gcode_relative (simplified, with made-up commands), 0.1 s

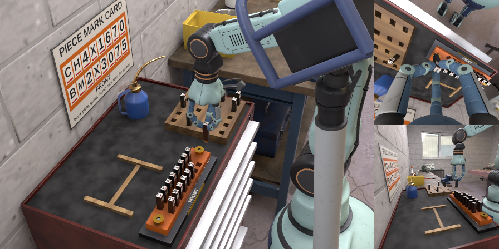R 292 -42 158, 0 0 -100, -1 100 0, 11, tips 0 -12 145, 13 6 146, -13 6 147. Base. Camera -55 838 933, 32 -70 -64, -92 -40 -2

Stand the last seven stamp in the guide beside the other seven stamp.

G91 G1 X0.4 Y20.3 Z-2.5 A0.0 B0.0 C0.0 S0.0
